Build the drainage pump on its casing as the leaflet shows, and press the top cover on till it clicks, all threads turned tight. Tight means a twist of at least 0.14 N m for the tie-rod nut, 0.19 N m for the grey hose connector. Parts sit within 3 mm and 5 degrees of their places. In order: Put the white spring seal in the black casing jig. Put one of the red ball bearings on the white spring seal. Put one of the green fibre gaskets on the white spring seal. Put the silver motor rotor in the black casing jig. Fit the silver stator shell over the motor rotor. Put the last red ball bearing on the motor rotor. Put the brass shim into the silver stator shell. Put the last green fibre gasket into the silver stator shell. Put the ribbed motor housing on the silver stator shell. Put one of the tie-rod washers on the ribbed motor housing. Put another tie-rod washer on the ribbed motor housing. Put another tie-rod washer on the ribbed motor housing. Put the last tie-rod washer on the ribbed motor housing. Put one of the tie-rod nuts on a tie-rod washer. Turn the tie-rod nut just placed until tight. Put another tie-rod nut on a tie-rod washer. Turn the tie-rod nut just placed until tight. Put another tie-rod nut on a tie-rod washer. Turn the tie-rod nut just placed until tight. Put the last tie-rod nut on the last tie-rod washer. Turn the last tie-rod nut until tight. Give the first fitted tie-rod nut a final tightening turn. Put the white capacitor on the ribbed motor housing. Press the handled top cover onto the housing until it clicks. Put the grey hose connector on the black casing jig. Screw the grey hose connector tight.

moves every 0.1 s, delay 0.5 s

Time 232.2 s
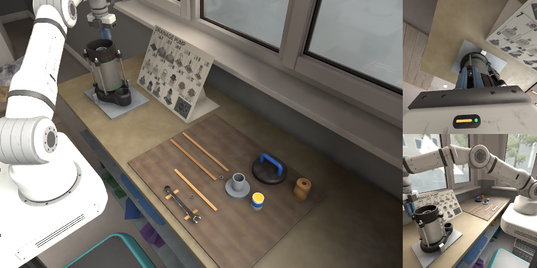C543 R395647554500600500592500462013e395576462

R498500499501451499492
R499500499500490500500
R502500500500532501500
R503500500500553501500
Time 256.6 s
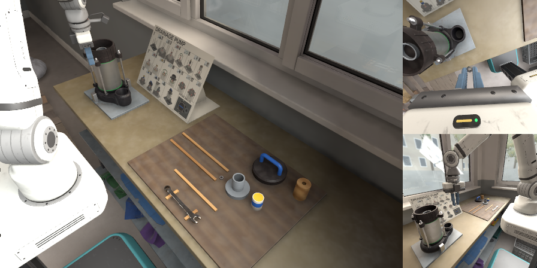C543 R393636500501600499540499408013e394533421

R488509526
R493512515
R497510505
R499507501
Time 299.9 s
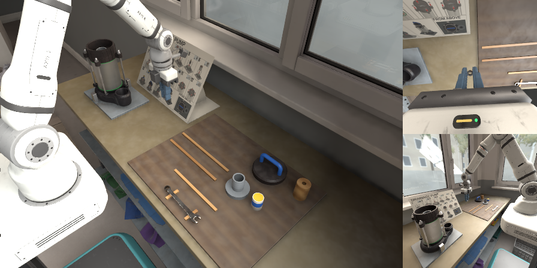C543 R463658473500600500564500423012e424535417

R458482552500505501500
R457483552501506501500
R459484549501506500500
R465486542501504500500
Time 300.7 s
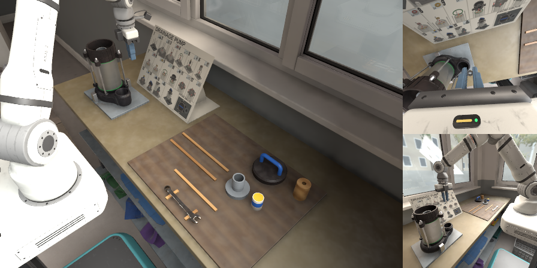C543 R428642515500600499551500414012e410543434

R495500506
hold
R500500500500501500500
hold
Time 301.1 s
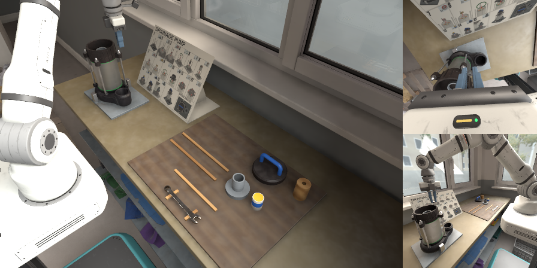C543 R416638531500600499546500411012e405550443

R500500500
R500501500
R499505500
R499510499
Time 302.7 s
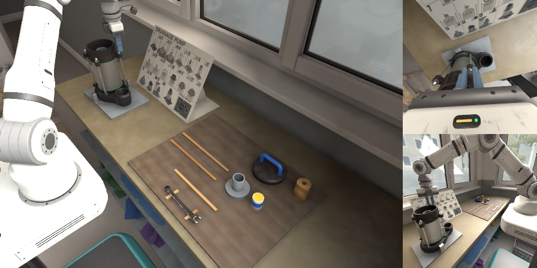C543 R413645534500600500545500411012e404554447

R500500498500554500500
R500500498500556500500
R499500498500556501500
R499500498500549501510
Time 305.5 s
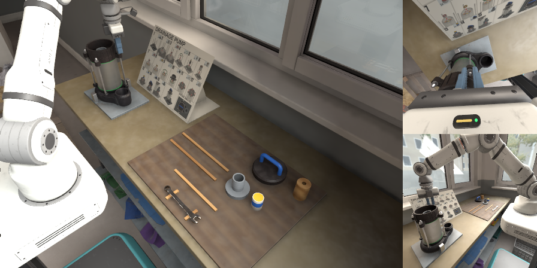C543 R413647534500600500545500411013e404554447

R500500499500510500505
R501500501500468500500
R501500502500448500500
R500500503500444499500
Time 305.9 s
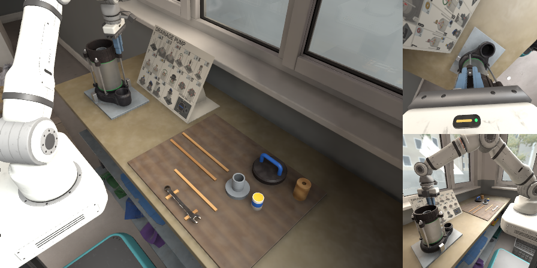C543 R413647533500600500462500407013e404554446

R499499503501444499500
R499499502500451500492
R500500500500490500500
R501500499500532500500
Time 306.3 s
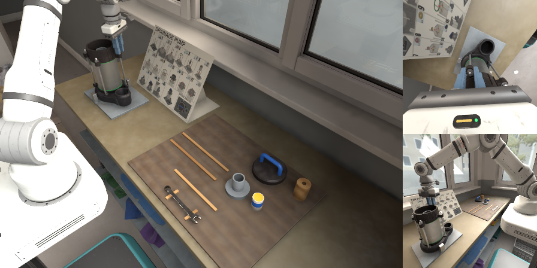C543 R413647533500600500486500401018e404554447

R501500498500553501500
R500500498500557501496
R500500498500556500500
R499500498500548500510
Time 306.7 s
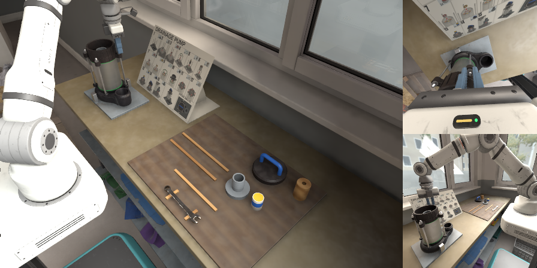C543 R413647534500600500545500411013e404554447

R500500499500510500505
R501500501500469500500
R501500502500448500500
R500500503500444499500
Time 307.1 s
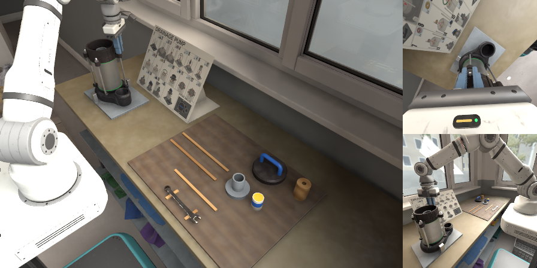C543 R413647533500600500472500404013e404554447

R499500503500443499500
R499500502500451500492
R500500500500490500500
R501500499500532500500
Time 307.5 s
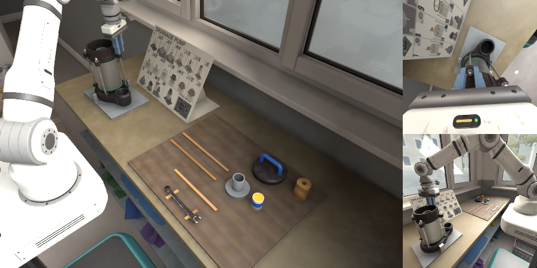C543 R413647533500600500485500401018e404554447

R501500498500552500500
R500500498500556501496
R500500498500557501500
R499500498500549500510
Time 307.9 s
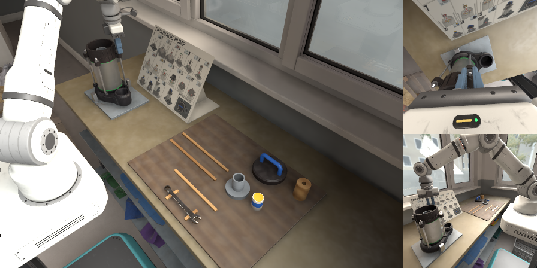C543 R413647534500600500545500411013e404555447

R500500499500510500505
R501500501500468500500
R501500502500448500500
R500499503501444499500
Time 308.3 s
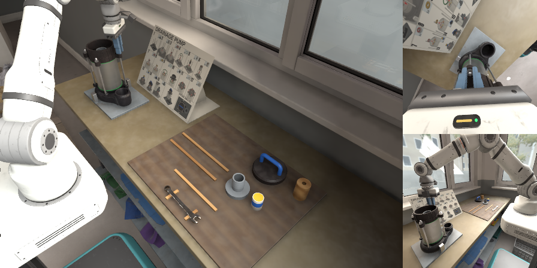C543 R413647533500600500472500404013e404554447

R499499503501444499500
R499500502500451500492
R500500500500490500500
R501500499500532500500
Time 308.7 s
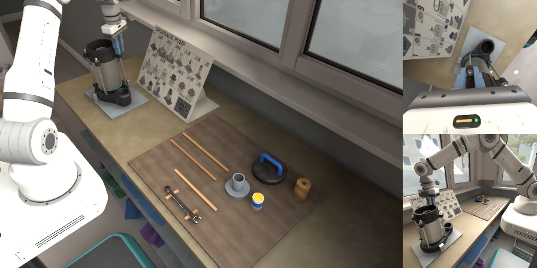C543 R413647533500600500475500403018e404554446

R501500498500552500500
R500500498500556501496
R500500498500557501500
R499500498500549501510
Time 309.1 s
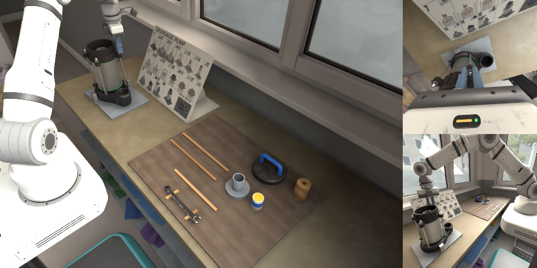C543 R413647534500600500540500408013e404554447

R500500499500510500505
R501500501500468499500
R501500502500448499500
R500500503500444500500
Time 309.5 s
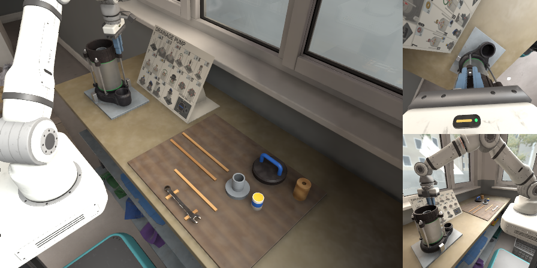C543 R413647533500600500462500408013e404554446

R499500503500443500500
R499500502500447500500
R499500501500467499500
R500500500500488500500
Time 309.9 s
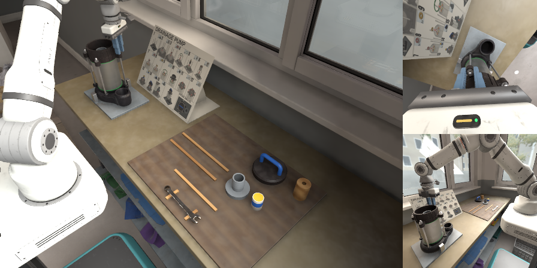C543 R413647533500600500485500401018e404554447

R500500500500498500500
hold
R500500500500504500492
R500500499500524500500
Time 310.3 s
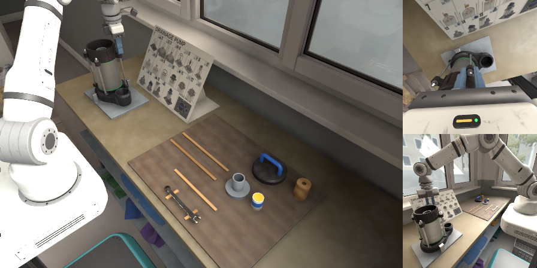C543 R413647534500600500553500415018e404555447

R501500497500545500500
R500499497500554501500
R500499498500556501500
R499499498500556501500
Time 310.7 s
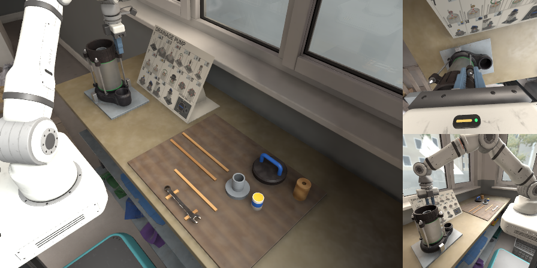C543 R413647534500600500554500416018e404555447

R499499498500549500505
R500499500500510500500
R500499501500468500500
R501500502500448500500
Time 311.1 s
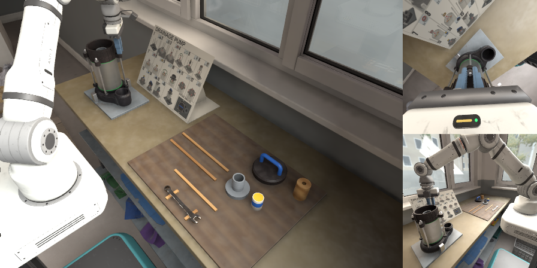C543 R413647533500600500492500400013e404554447

R500500502500444499500
R500500503500443499500
R499500502500451500491
R500500500500490500500
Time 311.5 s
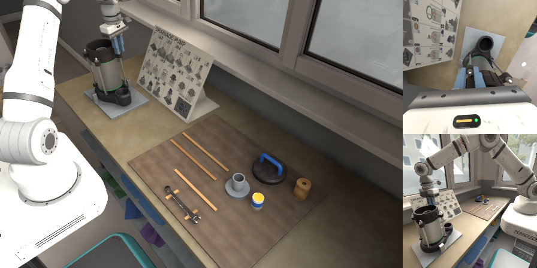C543 R413647533500600500465500406018e404554446

R501500498500532500500
R500500498500553501500
R500500498500556501500
R499500498500556500500
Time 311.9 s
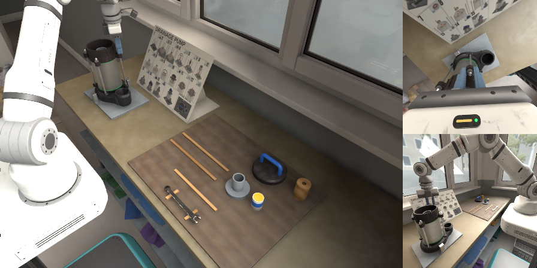C543 R413647534500600500543500410016e404555447

R499500498500549500510
R500500500500510500505
R500500501500468500500
R500500502500448500500
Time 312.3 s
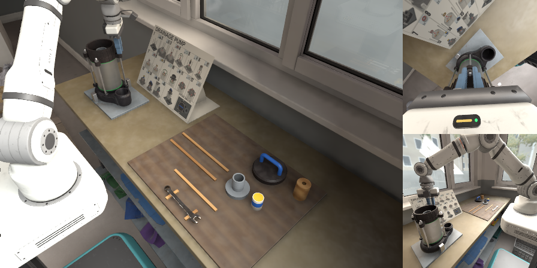C543 R413647533500600500492500400013e404554447

R500500502500444500500
R500500503500444499500
R500500502501451499492
R500500500500490500500
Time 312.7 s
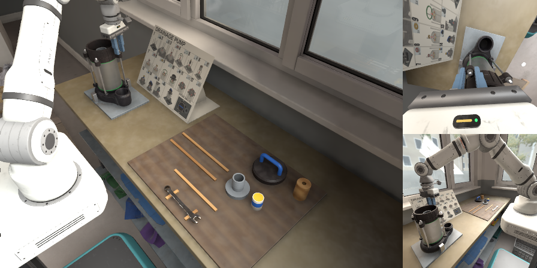C543 R413647533500600500466500406022e404554446

R500500499500532501500
R500500498500552501500
R500500498500556500496
R499500498500557500500
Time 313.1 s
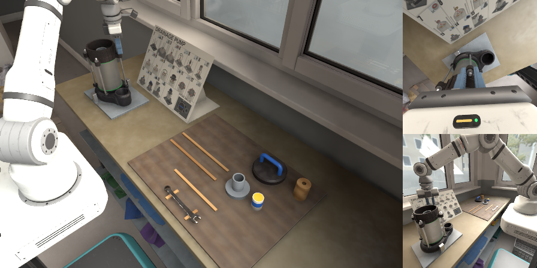C543 R413647534500600500543500410013e404554447

R499500498500549501510
R500500500500510501505
R501499501500468500500
R501499502500448499500
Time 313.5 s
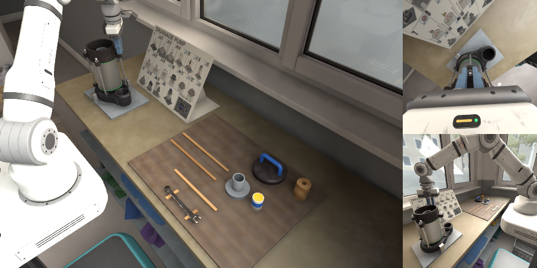C543 R413647533500600500493500400013e404554447

R500500502500444499500
R499500503500443500500
R499500502500451500492
R500500500500490500500
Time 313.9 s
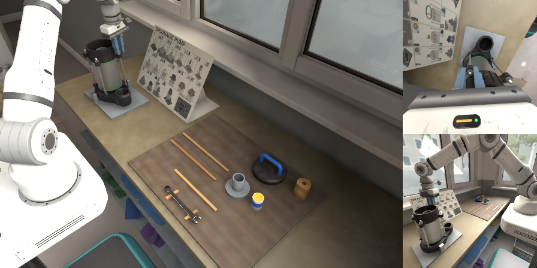C543 R413647533500600500465500406022e404554446

R500500499500532500500
R500500498500552500500
R500500498500556500496
R499500498500557501500
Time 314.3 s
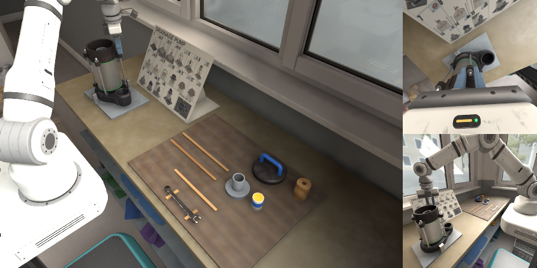C543 R413647534500600500536500407014e404554447

R499500498500549501510
R500500500500510500505
R501500501501468499500
R501500502501448500500
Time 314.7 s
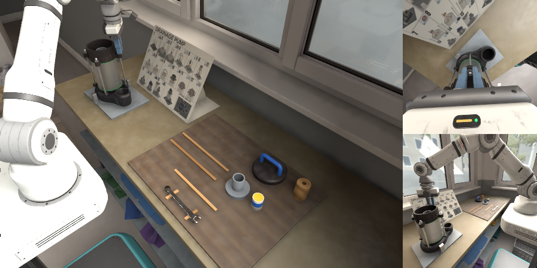C543 R413647533500600500493500400013e404554447

R500499502500444500500
R500500503500443499500
R499500502500451499492
R499500500500490500500
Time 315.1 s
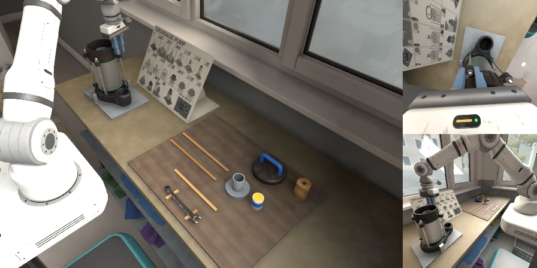C543 R413647533500600500456500410019e404554446

R500500499500532501500
R500500498500552501500
R500500497500556500496
R499500498500557500500
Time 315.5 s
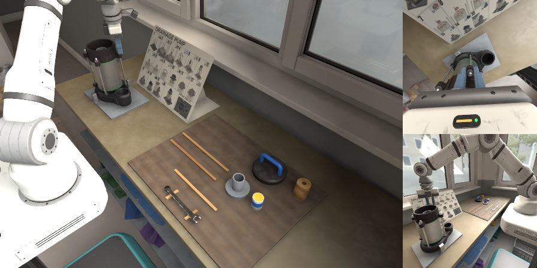C543 R413647534500600500543500410013e404554447

R499500498500549501510
R499500500500510501505
R500500502500468500500
R501499502500448499500
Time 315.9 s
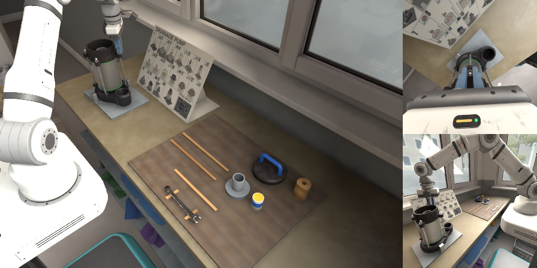C543 R413647533500600500482500402013e404554447

R501499502500444499500
R500500502500443500500
R499500502500451500492
R500500500500490500500
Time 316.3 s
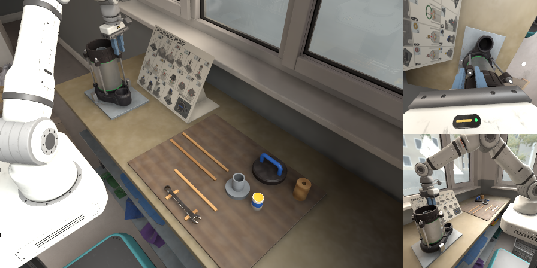C543 R413647533500600500456500410023e404554446

R500500499500532500500
R500500498500552500500
R500500497500556501496
R499500498500557501500
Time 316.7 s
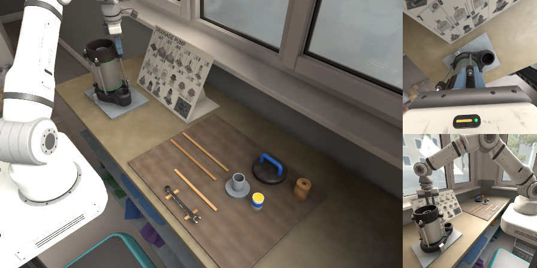C543 R413647534500600500536500407014e404554447

R499500498500549500510
R500500500500510500505
R500500502500468500500
R501500502500448500500
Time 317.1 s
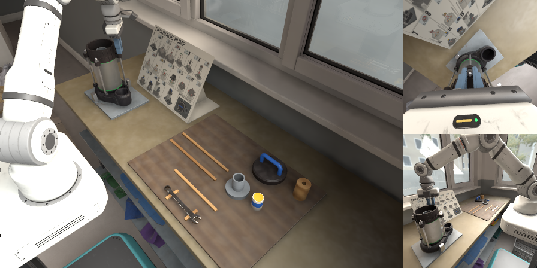C543 R413647533500600500493500400013e404554447

R500500502500444499500
R500499502500443499500
R499500502500447500500
R499500501500467500500
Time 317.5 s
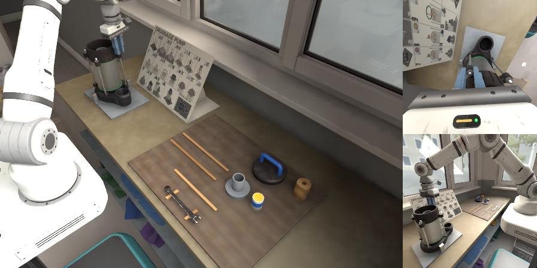C543 R413647533500600500465500406018e404554447

R500500500500488500500
hold
R500500500
R500500500500504500492
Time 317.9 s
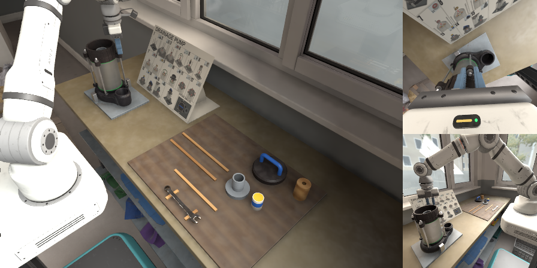C543 R413647534500600500537500407018e404554447

R500500499500523500500
R501500498500544500500
R501500497500555501500
R500500498500556501500
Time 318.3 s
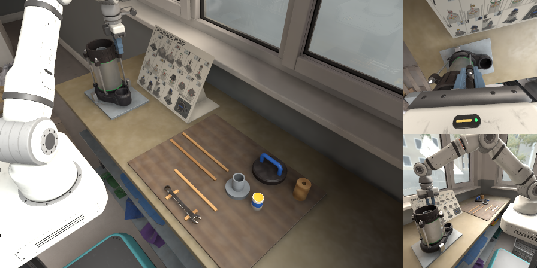C543 R413647534500600500554500416018e404555447

R499499498500556500500
R499499498500549500505
R500499500500510500500
R501499501500468500500
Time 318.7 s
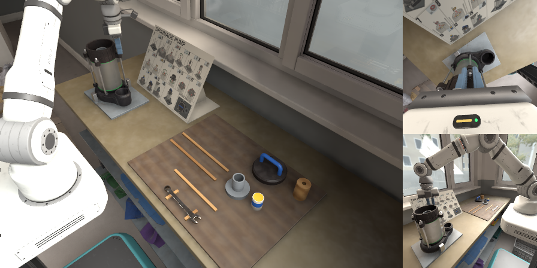C543 R413647533500600500513500401013e404554447

R501499502500448500500
R500500502500444500500
R499500503500443499500
R499500502500451499491
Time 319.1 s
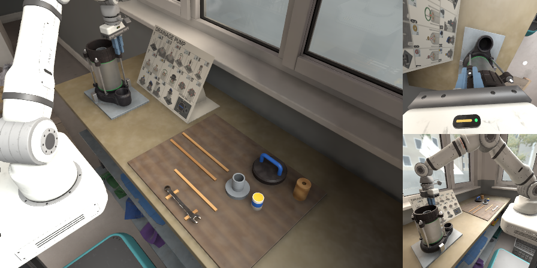C543 R413647532500600500450500414013e404554446

R500500500500490500500
R501500498500532501500
R500500498500553501500
R500500498500557500500
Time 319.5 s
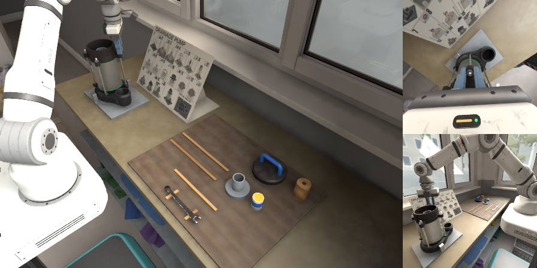C543 R413647533500600500527500404018e404554447

R499500498500556500500
R499500498500548501510
R500500500500510500505
R500500501500469500500
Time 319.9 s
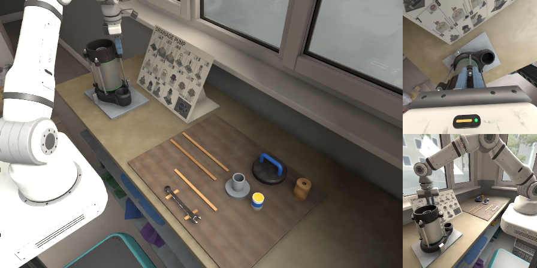C543 R413647533500600500503500400013e404554447

R500500502500448500500
R501500502501443500500
R500500503501443499500
R499499502500451499492
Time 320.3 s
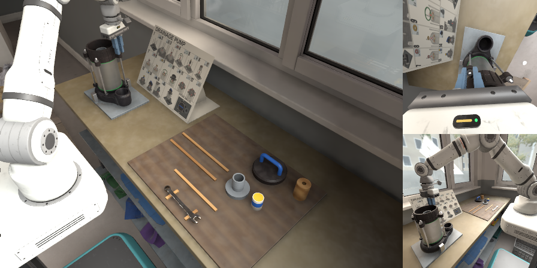C543 R413647532500600500445500416019e404554446

R499500500500490500500
R500500499500532501500
R500500498500553501500
R500500498500557500496
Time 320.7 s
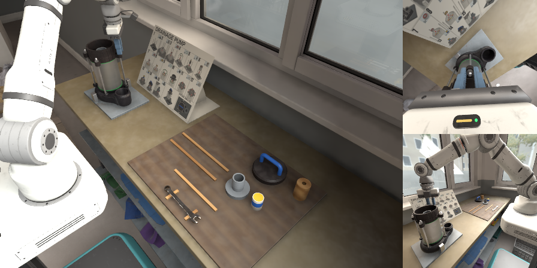C543 R413647533500600500527500404018e404554447

R499500498500557500500
R499500498500549501510
R500500500500510501505
R501500501500468500500
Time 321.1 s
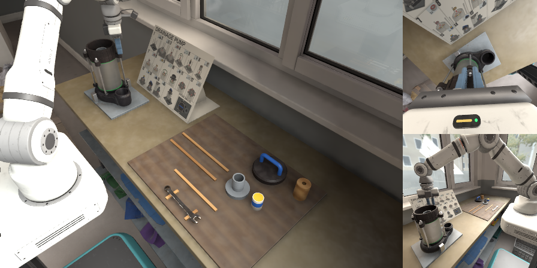C543 R413647533500600500503500400013e404554447

R501500502500447499500
R500499502500443499500
R499499503500444500500
R499500502500452500492
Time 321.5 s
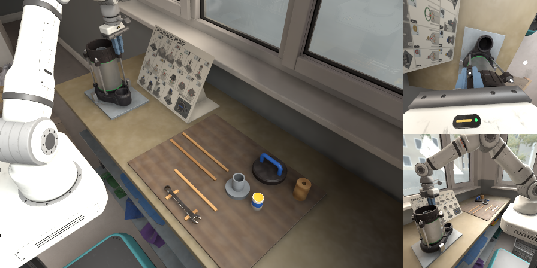C543 R413647532500600500445500417013e404554446

R500501500500490500500
R500500499500531500500
R500501498500552500500
R500501498500557501496
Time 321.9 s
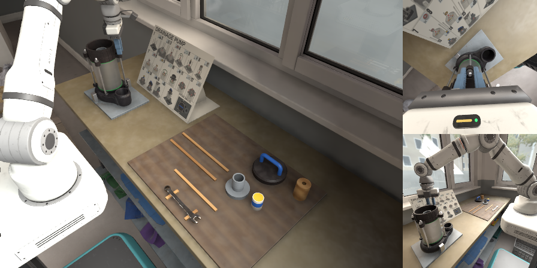C543 R413647533500600500527500404018e404554447

R499501498500557501500
R499500498500549501510
R500500500500510500505
R501500501500468499500
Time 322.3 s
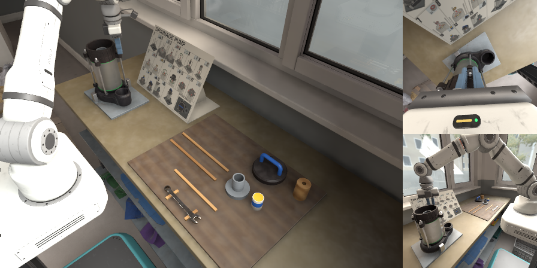C543 R413647533500600500503500400013e404554447

R501500502500447499500
R500500502500443500500
R499500503500444500500
R499500502500452500492
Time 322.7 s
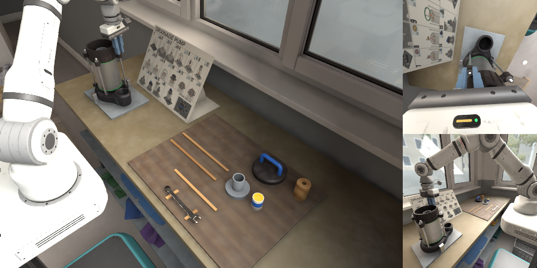C543 R413647532500600500445500417017e404554446

R500500500500490500500
R501500499500532500500
R500500498500552500500
R500500498500556500496
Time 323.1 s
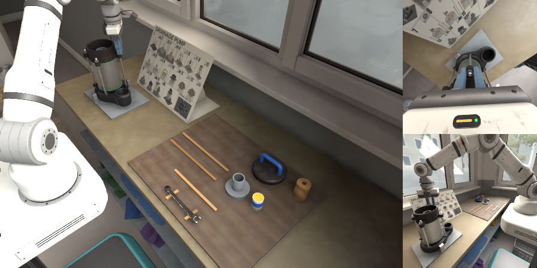C543 R413647533500600500527500404018e404554447

R499500498500556501500
R499500498500549501510
R500499500500510500505
R501499501500468500500
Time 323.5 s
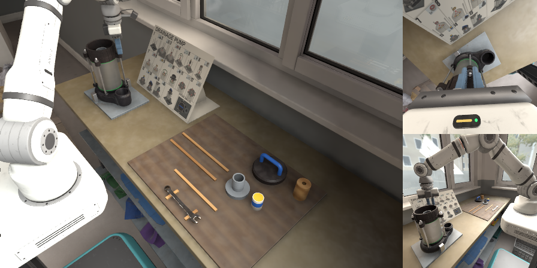C543 R413647533500600500513500401013e404554447

R501499502500448500500
R500500502500444500500
R499500503501444499500
R499500502501451499492
